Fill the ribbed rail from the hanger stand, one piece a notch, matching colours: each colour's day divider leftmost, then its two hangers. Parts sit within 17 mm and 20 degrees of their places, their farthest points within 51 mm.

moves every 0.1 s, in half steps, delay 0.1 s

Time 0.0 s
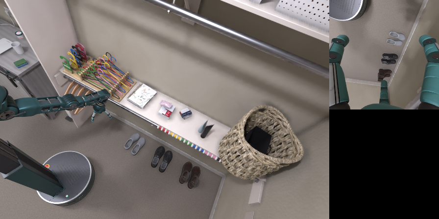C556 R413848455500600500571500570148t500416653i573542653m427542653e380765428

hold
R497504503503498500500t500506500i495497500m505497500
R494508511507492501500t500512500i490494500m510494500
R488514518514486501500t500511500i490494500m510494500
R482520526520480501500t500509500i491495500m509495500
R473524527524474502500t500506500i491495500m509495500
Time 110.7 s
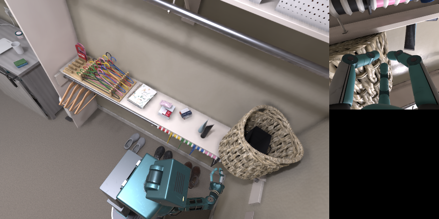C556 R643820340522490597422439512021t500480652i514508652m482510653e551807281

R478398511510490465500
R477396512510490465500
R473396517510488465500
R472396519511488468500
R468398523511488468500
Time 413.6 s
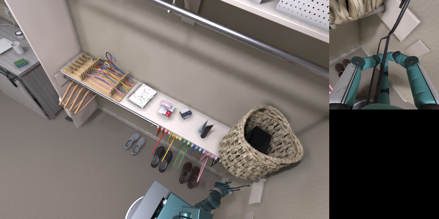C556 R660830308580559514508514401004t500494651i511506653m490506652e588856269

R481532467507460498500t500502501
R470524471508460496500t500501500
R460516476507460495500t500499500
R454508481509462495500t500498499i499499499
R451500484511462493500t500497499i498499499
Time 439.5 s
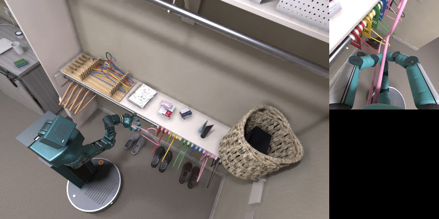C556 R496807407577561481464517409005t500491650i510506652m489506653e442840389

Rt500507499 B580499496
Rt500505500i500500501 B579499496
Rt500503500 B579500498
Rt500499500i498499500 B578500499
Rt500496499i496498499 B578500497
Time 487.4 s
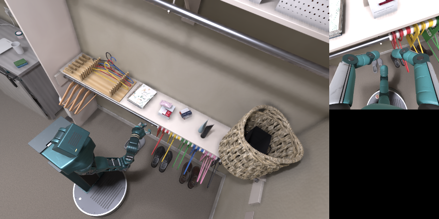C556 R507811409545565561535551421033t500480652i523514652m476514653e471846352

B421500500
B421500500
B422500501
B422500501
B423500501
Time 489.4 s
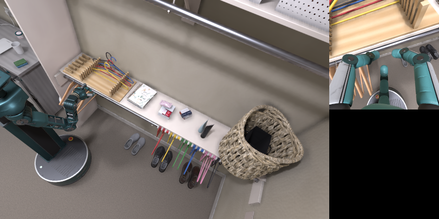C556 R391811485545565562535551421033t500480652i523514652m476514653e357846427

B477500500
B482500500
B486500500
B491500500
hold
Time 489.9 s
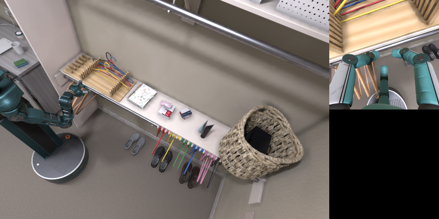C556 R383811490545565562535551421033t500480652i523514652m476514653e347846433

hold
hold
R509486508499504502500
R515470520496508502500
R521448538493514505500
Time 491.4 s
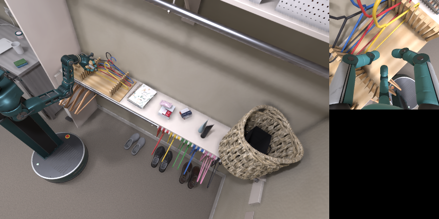C556 R396785530553583517482531407033t500480652i523514652m476514653e347804478

R512516568488526496500
R516526538493514497500
R518530512
R514524498
hold
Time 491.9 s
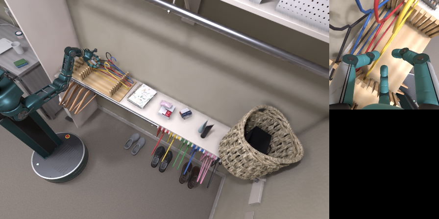C556 R400790541555583502468524408033t500480652i523514652m476514653e340794485

hold
hold
hold
hold
R507514498
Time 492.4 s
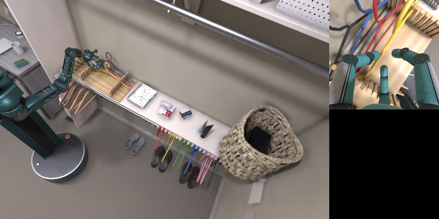C556 R400790541556583503468525408033t500480652i523514652m476514653e340796485

R513526497503502500500
R518540497
R521544496504500498500
R522544498
R521536499
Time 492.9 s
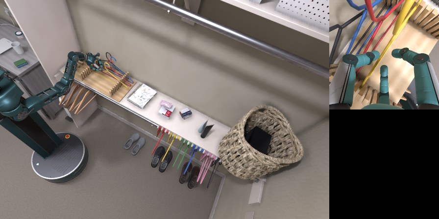C556 R404798541556583505468527409033t500480652i523514652m476514653e341801483

R517528501
R514524501
R514520501
R513516503
hold
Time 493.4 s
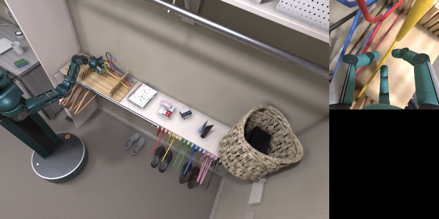C556 R408805541556583505468527409033t500480652i523514652m476514653e343805480

R502502501
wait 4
R500498500
R499498502
hold
hold
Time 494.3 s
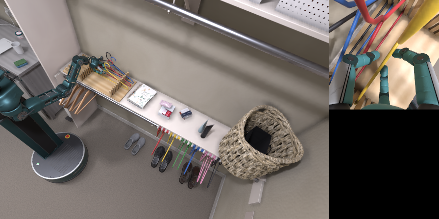C556 R409806541556582505468527409033t500480652i523514652m476514653e343805480

hold
Rt500505501i496498501m504498501
hold
Rt500506501i496498501m504498501
Rt500508499i496498501m504498501
Rt500508498i496498500m504497500
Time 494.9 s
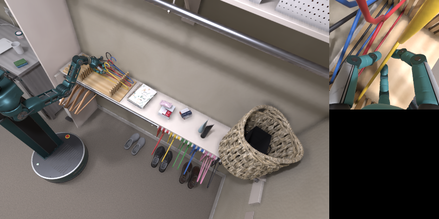C556 R409806542556582505468527409026t500485653i521512653m479512654e343805480

Ri495497500m505497499
Rt500503499i495497499m506496499
Ri494497499m506497499
Ri495497499m505497499
hold
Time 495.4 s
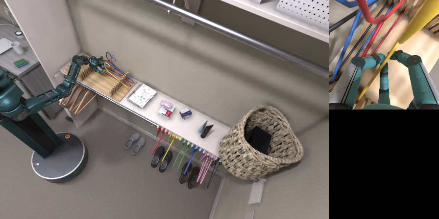C556 R409806542556582505468527409009t500493651i514508653m487508653e343805480

hold
hold
R500486500
R500470500
R497454500
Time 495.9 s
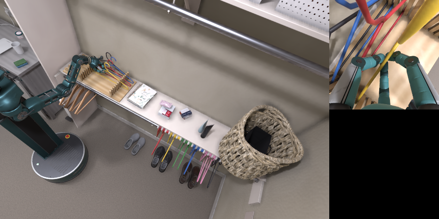C556 R409804542556582505468527409004t500494651i511506653m489506653e343805480

R494446501498500499500
R492434504498500496500
R486426504497500495500
R482420501497500495500
R478416495495502493500i499499499
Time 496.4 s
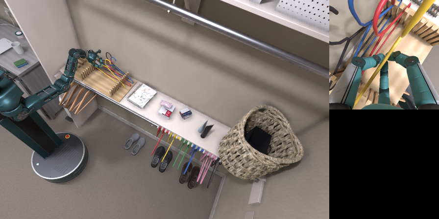C556 R407788542558581503469526409004t500493651i511506653m489506653e343794483

R470414489492502494500
R464412484492502494500
R462414477492502494500
R460418470492502494500
R457424461493502492500i500500501
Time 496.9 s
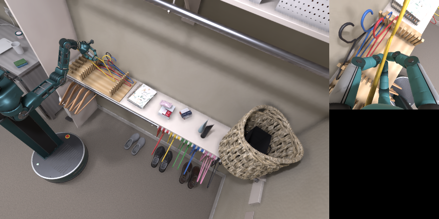C556 R399766538563578498469522408004t500493651i510506652m489506653e339779488

R458432456493502492500t500501500
R467448461494502495500t500501501i501500501
R476462473495502496500
R487480484
Rt500499500i500500499
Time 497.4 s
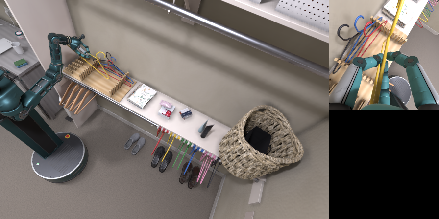C556 R390752529567574493469520407004t500494653i511506653m489506653e334772490

Rt500499499
Rt500498498
Rt500499498
Rt500500498
Rt500502499
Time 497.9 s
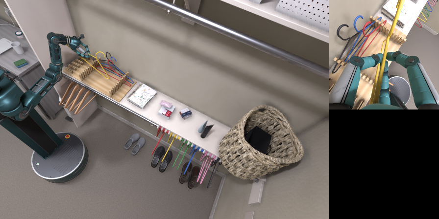C556 R390752529567574493468520407005t500492651i511506652m490506653e334772490

Rt500503500
R494500488500502500500t500507499
R485500470500506500500t500507499
R470500445500512500500t500507499i499499501
R455498422498516499500t500503500i498499500
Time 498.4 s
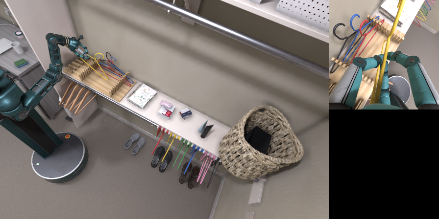C556 R388752525567574491466520408003t500496651i512507653m489506653e334773490

R450502406498520499500t500499501i496498500
R457506407498520499500t500495501i495497499
R473506437500514500500t500495500i494497498
R490502474500508500500t500499499i500500499
R499500494
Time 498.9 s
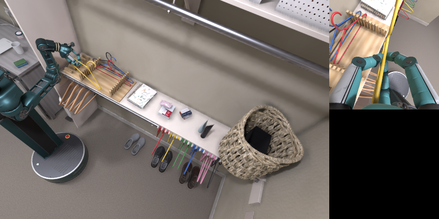C556 R379753505566573483454521414003t500492652i508505653m489506653e330780492

hold
Ri502501500
R508508493498500499500i502501499
R520520485498502496500t500502499
R538538474497504495500
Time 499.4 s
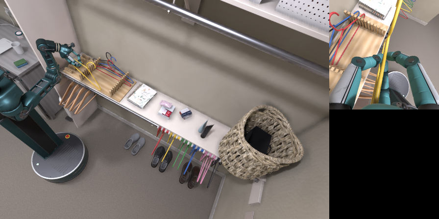C556 R380754504566573481453520414005t500493652i511506652m489506653e330780492

R553552463495506493500
R561566449495506491500t500501500i499499501
R562572442493504489500t500500501i496498500
R557576438495502491500t500499501
R553578437495500491500t500498501i496497500
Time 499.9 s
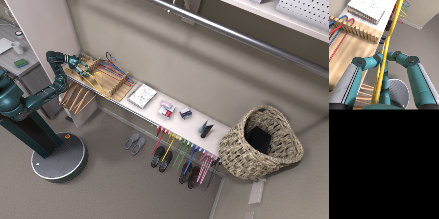C556 R393767495570567476451520415004t500494652i511506653m489506653e339797485

R546582437496496492500
R540584435495494493500t500499499
R531584430495492493500t500500498i500500499
R523584426495488496500t500502498i502501499
R515582427493482499500t500504498
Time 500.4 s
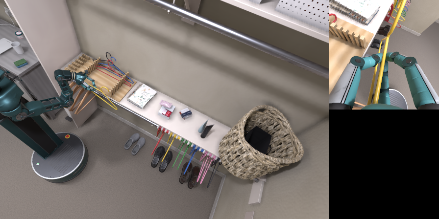C556 R405791476576561477457520412004t500492651i508505653m489506653e346822468

R510578431492480501500t500505498i503502500
R505562445494480501500t500505499i503502500
R502544463497484500500t500504500
R499524479499490502500i502501501
R498510493499496502500t500499501i500500501
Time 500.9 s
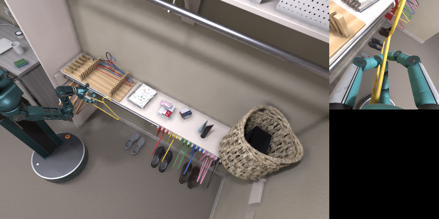C556 R407807462579560487472516405004t500496651i512507652m489506653e347839448

Rt500498501i497499501
Rt500498500i496498500
Rt500497500
Rt500497499i499499499
Rt500497499i500500499
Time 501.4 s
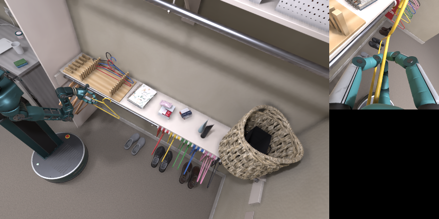C556 R407807462579560487473515405004t500494652i510506653m489506653e347840446

Rt500499499
Rt500501500
Rt500504500
Rt500507499 B502500500
Rt500507499 B504500500
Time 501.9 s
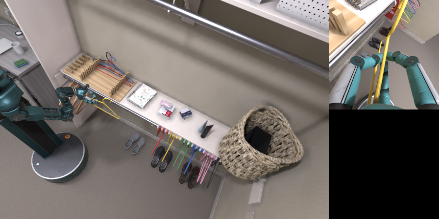C556 R407807462579560487473515405004t500493651i510506653m489506653e347840446

R501500498t500506499 B506500500
Rt500503500 B507500500
Rt500500499 B508500500
Rt500497500i498499499 B509500500
Rt500496499 B510500500
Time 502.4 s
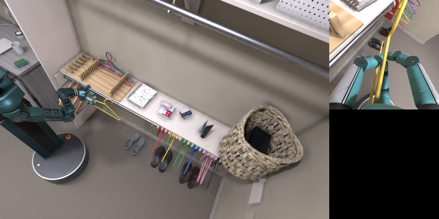C556 R410807460579560487473515405004t500495652i511507653m489506653e350840444

Rt500499500i499500500 B510500499
B511500499
Rt500501500 B511500499
Rt500501499 B511500500
B510500500
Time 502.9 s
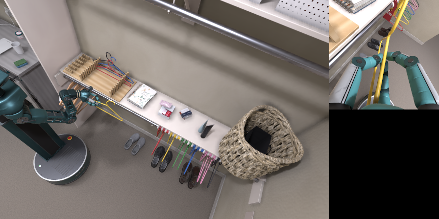C556 R414807457579560487473515405004t500493652i511506653m489506653e354840441

Rt500501499i500500499 B510500500
B509500500
Rt500501500 B508500500
Rt500501501 B507500500
Rt500500501 B506500500
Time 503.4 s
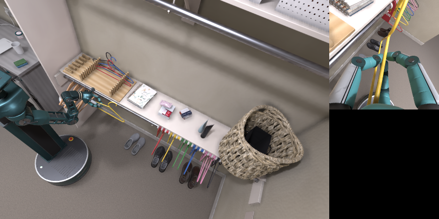C556 R418807454579560487473515405004t500494651i511506652m489506653e358840439

Rt500500501i499500500 B504500500
Rt500499501i499499501 B503500500
Rt500499500
Rt500499499i498499501 B503500500
Rt500499498i499500500 B507500500
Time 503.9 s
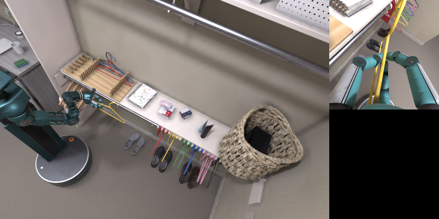C556 R420807453579560487473515405004t500493653i510506653m489506653e360840437

Rt500500498 B514500499
Rt500501498i501500499 B521500499
Rt500503499 B528500499
Rt500504500 B534500499
Rt500507499 B539500499
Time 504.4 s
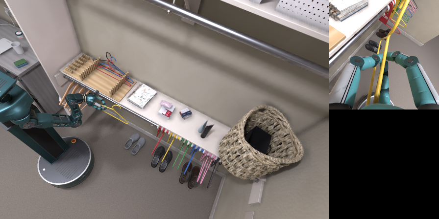C556 R428807448579560487472515405004t500493651i510506653m489506653e367840433

Rt500507499 B544500498
Rt500504500 B550500498
Rt500501501 B555500498
Rt500497501i498499499 B559500498
Rt500495500 B563500498
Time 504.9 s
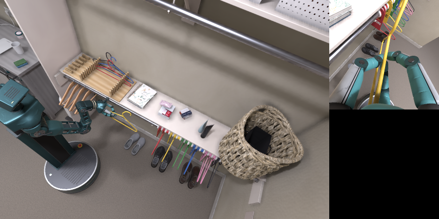C556 R449807434579560486472515405003t500496652i512507653m489506653e387840420

B567500498
Rt500499498 B570500498
Ri500500501 B572500498
Rt500503497 B574500497
Rt500504498 B576500497
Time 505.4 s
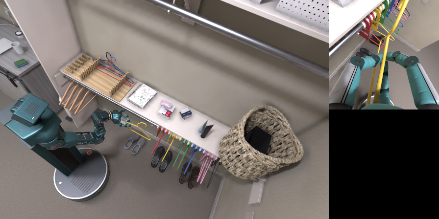C556 R479807413579560486471515405005t500492651i510506653m489506653e416840400

Rt500505499i500500499 B577500497
Rt500506500 B578500498
Rt500506499i501500499 B577500498
Rt500503501i500500499 B576500497
Rt500498501i498499498 B576500497
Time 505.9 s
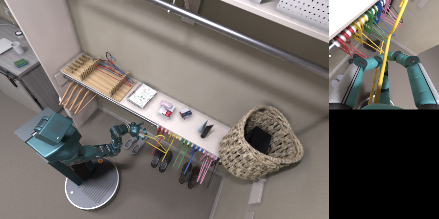C556 R513807390578560485470515406003t500497651i512507653m489506653e449840378

Rt500496501i497498498 B574500497
Ri495497499 B572500498
Rt500496499i497498500 B569500498
Rt500497499i500500501 B566500498
B562500498
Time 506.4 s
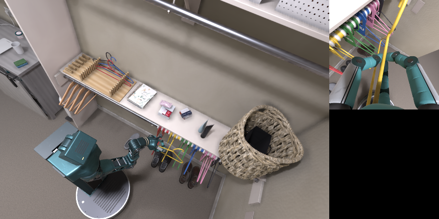C556 R544807368578560485470515406004t500492652i509505652m489506653e481840356

Rt500500499 B558500498
Rt500503499 B553500498
Rt500505500 B548500498
Rt500507499 B543500499
Rt500507499i501501500 B538500499
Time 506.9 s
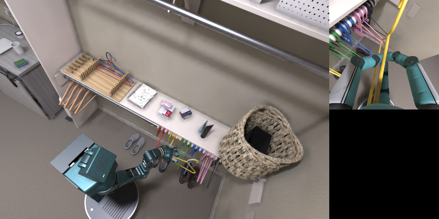C556 R567807351578560484469515406004t500493651i510506652m489506653e505840339

Rt500505499 B532500499
Rt500502500 B525500499
Rt500499501 B519500499
Rt500496500i497499499 B513500500
Rt500495499i496498499
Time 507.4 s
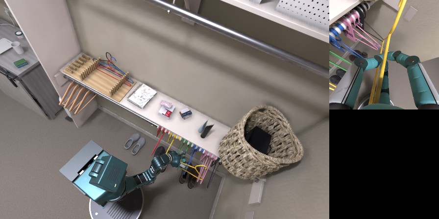C556 R578807343578560484469515406004t500496652i512507653m489506653e518840330

Rt500499499i499499500
Rt500500499
Rt500503499
Rt500503499i501501500
Rt500504499
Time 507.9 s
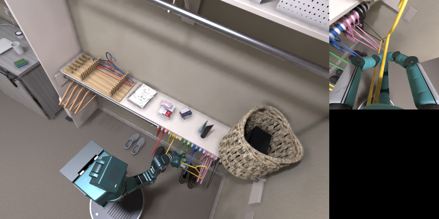C556 R579807342578560484469515406004t500493651i510506652m489506653e519840329

Rt500504500i502501500
Rt500503500
Rt500501501
Rt500499501i499499500
Rt500498500i497498500
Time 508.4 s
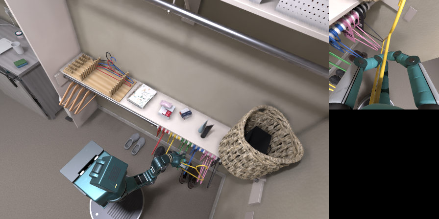C556 R579807342578560484469515406004t500495652i512507653m489506653e519840329

Rt500498499i496498500
R500500500500498500500t500497498i496497499
R503504503500492500500t500497498i499499499
R508510506500484500500i501500500
R511516509501476498500t500500499
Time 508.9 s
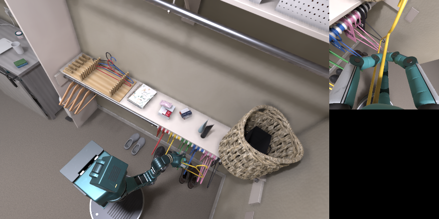C556 R579808343578560486471515405004t500492651i509505652m489506653e519840328

R510518510503468497500t500504501i502501500
R504522508503462497500t500507500
R497522507504460498500
R491522505504460498500t500507499
R485520503504460498500t500504500
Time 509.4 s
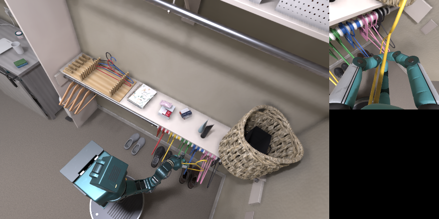C556 R581813346580559512502517402003t500495651i511506653m489506653e519845317

R476520501505460497500t500501500
R470520499505460497500t500497500i498499500
R464518497508460496500t500496499i497498500
R457516496508460496500t500497498i496498499
R448518494508462496500t500497498i498499499
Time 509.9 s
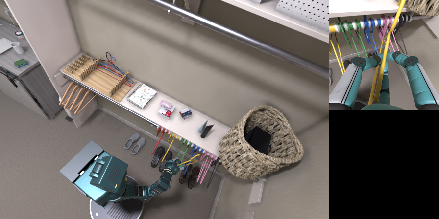C556 R573818347572555542536521409004t500493652i510506653m489506653e514851304

R445518495507462495500i500500499
R441518494509462495500t500499500i502501500
R438518494511462493500t500503501
R435520494512462494500t500507500
R437520495512462494500
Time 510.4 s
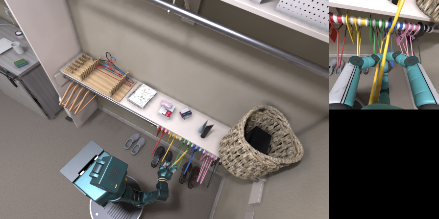C556 R558822346557547568565525429005t500492651i511506652m489506653e504856296

R441520496512464494500t500507499
R448516497512468494500t500504500i499499500
R461510497509478495500t500501500i498499500
R476504498508486496500t500497500i496498499
R488502498t500496499i495497499
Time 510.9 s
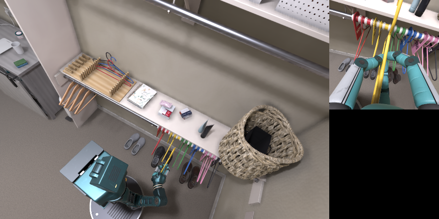C556 R544826345539536585583527451004t500496652i511507653m489506653e495860293

Rt500497498i495497498
Rt500499500i501500500
Rt500501500
Rt500503501
Rt500503500i502501500
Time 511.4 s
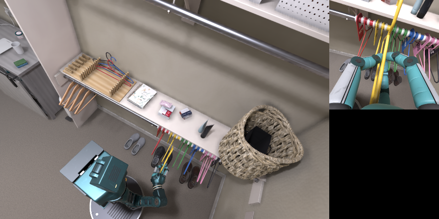C556 R544826345537535586583528452004t500493651i510506653m489506653e493860293

R500502500t500503500i502501499
hold
Rt500501499
Rt500499499i499499500
Rt500497499i498499501
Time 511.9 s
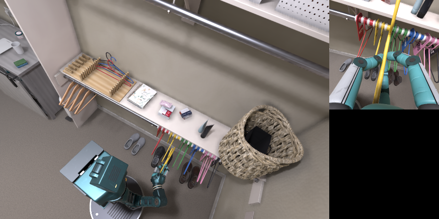C556 R544827345537535586583528452004t500495652i512507652m489506653e493860293

R502500501t500496499i496498500
R504510508t500496499i498499500
R507524516499498502500t500498500
R514544527500498503500t500501501i501501500
R521560538502500504500t500507499
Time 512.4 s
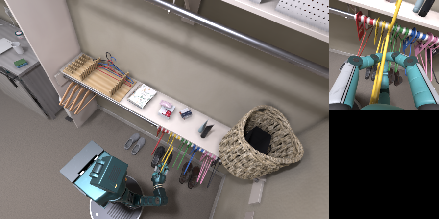C556 R545830347536536586584528453006t500490651i509505652m489506653e492861294

R523570544503500505500t500507499
R525570548503500503500t500507499
R527570550506500499500t500506499
R528568551511500496500t500504500
R529566554512500494500t500501500i498499499
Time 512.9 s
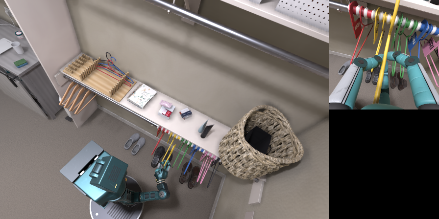C556 R551847360535533588583532455003t500496652i512507653m489506653e486862297

R532562556512502494500t500497500
R535552559512502492500t500497498i496498498
R535546562510500490500t500498499i499499500
R537536563509500492500t500498499
R538530564508500493500t500499500
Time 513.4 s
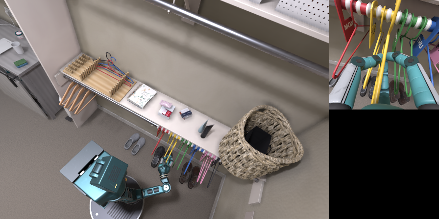C556 R560862375537521591585531458004t500493651i510506652m489506653e488862301

R536522560507500495500
R535516556504500495500t500501501
R531508551t500503501
R528504548500502497500t500505500
R524510540498502499500i500500499
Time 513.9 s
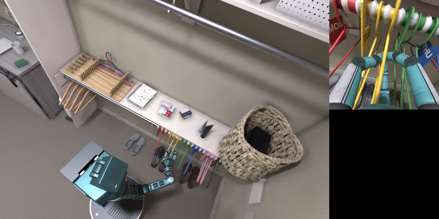C556 R568866390537516591587529459004t500494652i510506653m489506653e499858307

R521518532498500499500t500503499
R514524521t500501499
R507526511t500498498
R502526504t500497498i498499499
R500522500t500497498
